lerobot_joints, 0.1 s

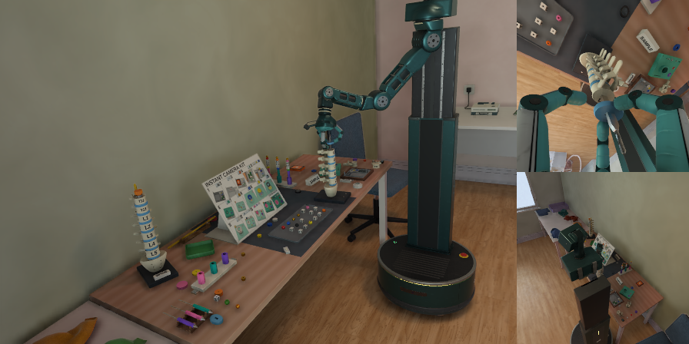R joints 47 39 73 20 -96 135, 428 -359 294, -25 1 -97, -97 -6 25, 43, tips 0 -35 141, 23 13 136, -25 14 137. Torso joints 820. Base. Camera 2102 434 841, -76 -56 -33, -56 82 -12
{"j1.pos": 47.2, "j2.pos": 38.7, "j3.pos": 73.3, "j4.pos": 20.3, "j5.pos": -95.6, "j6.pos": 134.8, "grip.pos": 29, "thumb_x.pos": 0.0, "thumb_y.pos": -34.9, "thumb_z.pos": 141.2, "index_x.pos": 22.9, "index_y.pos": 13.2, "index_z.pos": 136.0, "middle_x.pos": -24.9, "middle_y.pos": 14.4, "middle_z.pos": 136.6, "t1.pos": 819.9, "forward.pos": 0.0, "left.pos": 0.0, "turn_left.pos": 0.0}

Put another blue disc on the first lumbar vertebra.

{"j1.pos": 44.9, "j2.pos": 41.7, "j3.pos": 64.8, "j4.pos": 14.9, "j5.pos": -94.2, "j6.pos": 135.0, "grip.pos": 19, "thumb_x.pos": 0.0, "thumb_y.pos": -34.9, "thumb_z.pos": 141.3, "index_x.pos": 18.5, "index_y.pos": 10.6, "index_z.pos": 133.6, "middle_x.pos": -20.9, "middle_y.pos": 11.4, "middle_z.pos": 134.5, "t1.pos": 819.9, "forward.pos": 0.0, "left.pos": 0.0, "turn_left.pos": 0.0}
